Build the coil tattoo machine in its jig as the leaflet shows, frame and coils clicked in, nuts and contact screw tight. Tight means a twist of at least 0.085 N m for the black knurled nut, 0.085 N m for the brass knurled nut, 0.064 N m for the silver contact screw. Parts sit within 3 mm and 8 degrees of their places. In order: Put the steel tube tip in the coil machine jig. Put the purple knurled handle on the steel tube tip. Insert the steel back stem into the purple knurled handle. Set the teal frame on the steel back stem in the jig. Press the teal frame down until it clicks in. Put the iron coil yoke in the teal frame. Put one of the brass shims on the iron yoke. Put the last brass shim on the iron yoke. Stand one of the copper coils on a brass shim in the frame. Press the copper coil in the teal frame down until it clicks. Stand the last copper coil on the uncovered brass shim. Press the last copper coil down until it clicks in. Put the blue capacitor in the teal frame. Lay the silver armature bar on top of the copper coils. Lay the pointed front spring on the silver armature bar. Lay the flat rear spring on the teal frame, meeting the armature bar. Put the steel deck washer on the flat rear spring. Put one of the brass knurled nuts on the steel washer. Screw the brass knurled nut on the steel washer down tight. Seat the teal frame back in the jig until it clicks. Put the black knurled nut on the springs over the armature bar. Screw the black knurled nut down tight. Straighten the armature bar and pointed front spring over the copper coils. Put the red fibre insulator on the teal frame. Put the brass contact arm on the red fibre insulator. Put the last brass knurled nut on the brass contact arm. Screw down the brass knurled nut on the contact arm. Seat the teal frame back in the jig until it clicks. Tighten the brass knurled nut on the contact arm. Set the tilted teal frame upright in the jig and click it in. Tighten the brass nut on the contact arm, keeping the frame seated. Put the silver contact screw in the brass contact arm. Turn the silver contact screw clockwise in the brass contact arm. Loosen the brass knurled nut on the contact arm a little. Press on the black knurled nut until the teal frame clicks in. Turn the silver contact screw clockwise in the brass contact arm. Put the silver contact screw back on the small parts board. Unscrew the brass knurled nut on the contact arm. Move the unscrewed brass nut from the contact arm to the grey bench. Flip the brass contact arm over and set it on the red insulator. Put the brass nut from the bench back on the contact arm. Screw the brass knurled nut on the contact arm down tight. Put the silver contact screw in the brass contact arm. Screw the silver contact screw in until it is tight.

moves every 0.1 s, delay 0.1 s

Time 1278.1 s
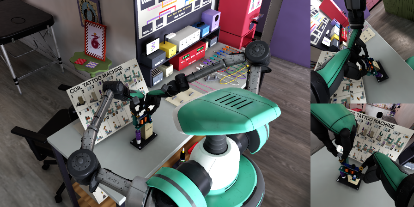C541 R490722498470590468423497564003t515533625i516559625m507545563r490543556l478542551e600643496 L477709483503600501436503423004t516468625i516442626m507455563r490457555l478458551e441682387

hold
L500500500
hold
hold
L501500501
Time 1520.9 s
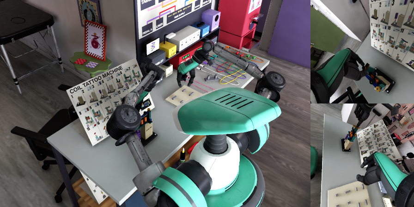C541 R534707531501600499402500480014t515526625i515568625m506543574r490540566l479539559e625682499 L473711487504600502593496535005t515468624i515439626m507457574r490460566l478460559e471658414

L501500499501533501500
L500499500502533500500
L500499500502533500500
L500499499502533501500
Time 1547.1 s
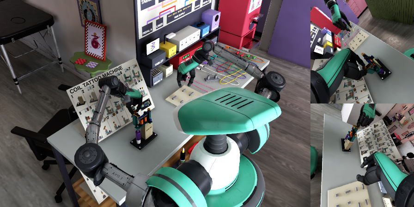C541 R534707532501600499402500480014t515526625i515568625m506543574r490540566l479539559e625682499 L474711487500600500422500437002t515466624i516442626m507456572r490460564l479461558e445683393

L500499499500445500500i501509497m500500497r500500497e487481470
L500499499501443500500m500500497r500500497l500500498
L500499499501443500500m500500497r500500497l500500498
L500500500500444500500e507471504
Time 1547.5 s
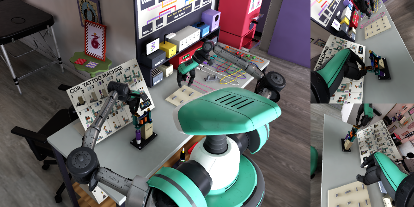C541 R534707531501600499402500480014t515526625i515568625m506543574r490540566l479539559e625682499 L474711487500600499475499403002t514466624i516442626m507456569r490460561l479461555e441677386

L500500500500443500500t502493498m500500497r500499497l500499498
L500500500500441501500
L501500499500440501500m500500497l500499498e525478533
L501500500499441501500t501494498i501509497
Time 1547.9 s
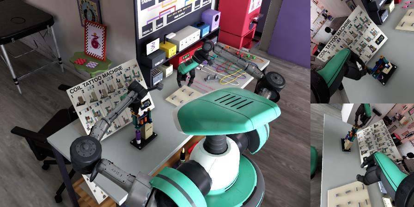C541 R534707531501600499402500480014t515526625i515568625m506543574r490540566l479539559e625683499 L473711487501600499551499414002t515466624i516442626m507456566r491459558l479460553e446667390

L501499500499457501500t501497499i501504499m500500499l500499500
L501500499499479501500t499500500i500499500m500500502r500500501l500500501
Lt500501500i500499500m500500502
Lt500502500i499499500
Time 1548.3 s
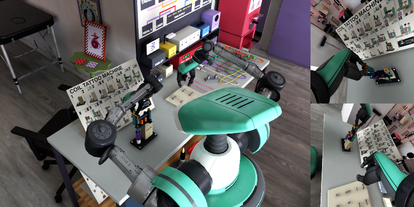C541 R534707532501600499402500480014t515526625i515568625m506543574r490540566l479539559e625682499 L474711487501600500590499457003t514466624i516441626m507456564r491459557l479459552e454663401

Lt501503500i500498500
hold
Lt500501500i500498499
Lt500499500
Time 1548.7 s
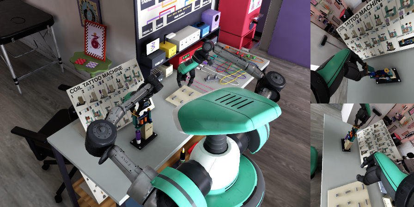C541 R534707531501600499402500480014t515526625i515568625m506543574r490540566l479539559e625682499 L474711487500600499590499457007t515469624i516438626m507456566r491459558l478459553e455663401

L500500500500516500500
L500500500500538500500t500500501m500500502r500500502l500500502e479506474
L499499499501554500500t500501500r500501504l500500503
L499499499501559500500t500501500m500502505l500501503e474516462
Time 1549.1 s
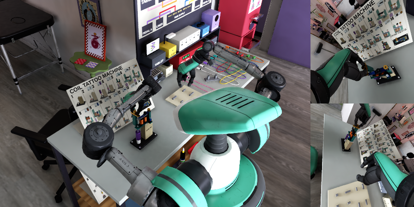C541 R534707532500600499402500480014t515526625i515568625m506543574r490540566l479539559e625682499 L474711487500600499578499438007t515468624i516437625m507456566r491459559l478460553e451664397

L499499499501559499500r500502503
L499499500500557499500m499501504r499500502l500500502
L499499500501556499500r500500502l500500502
L500499501501557499500m500500502r500500502
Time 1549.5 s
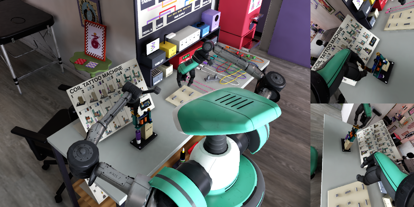C541 R534707531501600499402500480014t515526625i515568625m506543574r490540566l479539559e625682499 L474711487500600498510498400007t515469624i516437625m507458571r490461563l478460556e442672386

L499500500501557499500m500499502r500500502l500500502
L500500500501558499500r500499502l501501502
L500500500501547499500e513511527
L501500500501526499500
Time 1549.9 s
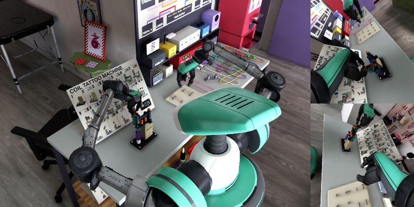C541 R534707531501600499402500480014t515526625i515568625m506543574r490540566l479539559e625682499 L473711487500600499436499423008t515469624i516437625m506457574r490460566l478461559e443682391

hold
L500499499500501500500
Lt500496500i500504500
hold
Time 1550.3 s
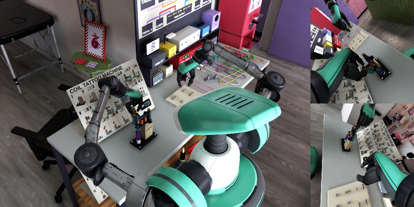C541 R534707531501600499402500480014t515526625i515568625m506543574r490540566l479539559e625682499 L474711487501600500420500439008t515469624i516437625m506457574r491460566l479461560e445683395

Lt500496500i500504500
Lt500496500i500501500
Lt500497499i500503499
Lt501493498i501507498m500500497r500500497l500500498
L500500500500487500500t501493497i501508497l501500497
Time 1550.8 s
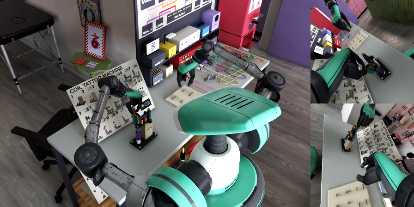C541 R534707531501600499402500480014t515526625i515568625m506543574r490540566l479539559e625682499 L474711487500600500420500439003t515466625i516440625m506457574r491460566l479461560e446683395

L500500500499466500500t501493498i501507498m500500497r500500497
L500500500499449500500t500496499i500503499m500500497r500500497l501500497e487482471
L500499499500444500500t501495499i501504499m500500497
L501499499501444500500t501493499i501505499m500500497r499500497l500500498
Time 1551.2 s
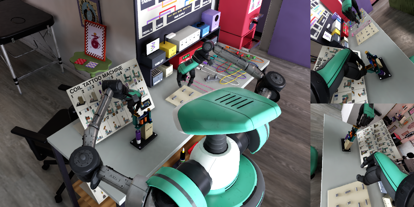C541 R534707531501600499402500480014t515526625i515568625m506543574r490540566l479539559e625682499 L474711487500600498450499414002t515466624i516441625m506456570r491460563l480461556e442680388

L501500500500444500500t502493498i501507498m500500497l500499498
L501500501500443500500t502493498i501508498m500500497r500499497
L501500500500442500500m500500497l500499498e518472522
L501500500500441501500m500500497r500499498
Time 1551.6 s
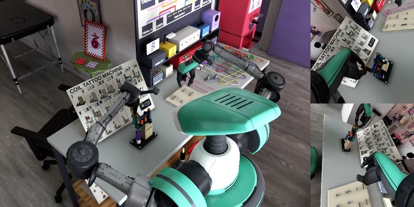C541 R534707531501600499402500480014t515526625i515568625m506543574r490540566l479539559e625683499 L474711487501600499525499403002t514465624i516441625m506456566r490460559l479460554e443669386

L500500500499440501500m500499498r499499498l500499498
L501501500499448501500t501496499i500505499r500500499l500500499
L501500500499469501500t500499500i500501500m500500501r500500501l500500501
Lt500501500i500499500
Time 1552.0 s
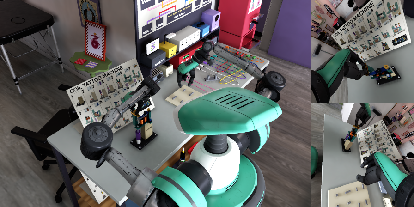C541 R534707531501600499402500480014t515526625i515568625m506543574r490540566l479539559e625682499 L474711487500600500586500449002t514465624i516441626m507455564r490459557l479459552e453662399

Lt500502500i500499500r500500501
Lt501502500i500498500
Lt501502500i500498500
hold
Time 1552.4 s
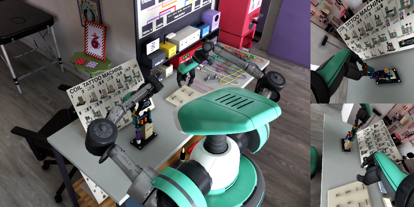C541 R534707531501600499402500480014t515526625i515568625m506543574r490540566l479539559e625682499 L474711487500600500591500457005t513467624i516439626m507456565r490459559l478460553e455662401

Lm500500502r500500502l500501501
Lt500501500m500499504r500501504l500501504
Li499499500m500500504r500501504
L500500500500508499500t501501500m500500504r500500504l501500504e496497493
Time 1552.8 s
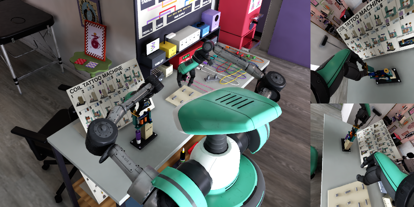C541 R534707531501600499402500480014t515526625i515568625m506543574r490540566l479539559e625682499 L474711487500600499590500457007t514469624i516437626m507456567r490460560l478460555e455662401

L500500500500529499500r500499503
L499499499500549500500m500500502r500500502l500500502
L499499499501558500500m500500502r500500502e471518463
L499499499501559500500
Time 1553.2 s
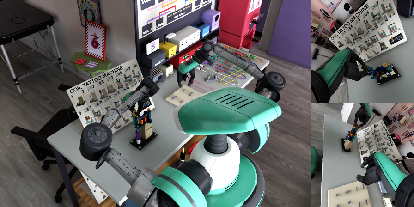C541 R534707532500600499402500480014t515526625i515568625m506543574r490540566l479539559e625682499 L474711487500600499570499429008t515469624i515437626m507456571r490460565l479461559e450663395

L499499499501558500500m499500502
L500499500501557499500e488525487
L500499501501557499500m500500502
L499499501501557499500
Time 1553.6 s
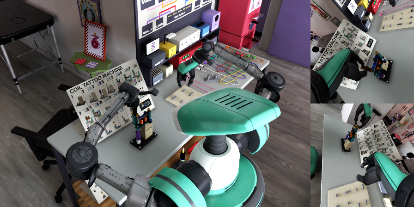C541 R534707531501600499402500480014t515526625i515568625m506543574r490540566l479539559e625683499 L474711487500600499488499401008t515469624i515437626m506456573r490460566l478461559e442675385

L499500500500558499500
L500500500500554499500
L501500500501535499500
hold
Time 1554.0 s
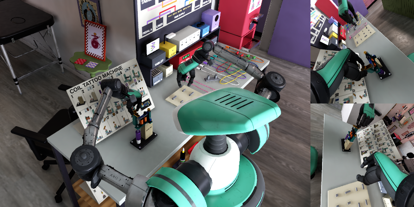C541 R534707531501600499402500480014t515526625i515568625m506543574r490540566l479539559e625683499 L474711487500600499424499436008t515469624i515437626m507456574r490460566l478461559e445683394

hold
Lt500497500i501505499
Lt500496500i501507500
Lt500496500
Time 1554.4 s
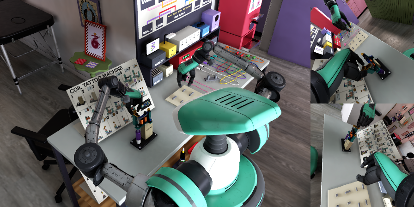C541 R534707531501600499402500480014t515526625i515568625m506543574r490540566l479539559e625683499 L474711487500600500420500439007t515469624i515438626m507456574r490460566l478461559e445683395

Lt500496500i500499500
Lt500498499i500504498
Lt500494498i501508497m500501498r500500498l501500499
L500500500500495500500t501492497i502511497m500500497r500500497l501500497e498496496
